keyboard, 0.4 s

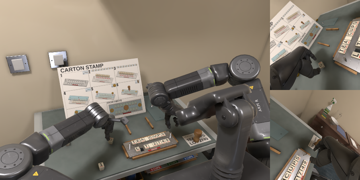R 191 613 720, 0 100 0, 92 0 39, 13, tips 16 27 125, 15 67 125, 6 44 74, -10 40 66, -22 39 59. L -90 659 702, 0 100 4, -16 4 -99, 18, tips 15 -23 125, 15 -70 125, 6 -43 74, -10 -40 66, -21 -39 60. Base. Camera 723, 2 52 85, 100 -4 0

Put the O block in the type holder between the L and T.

R> x1 L> f5 x1
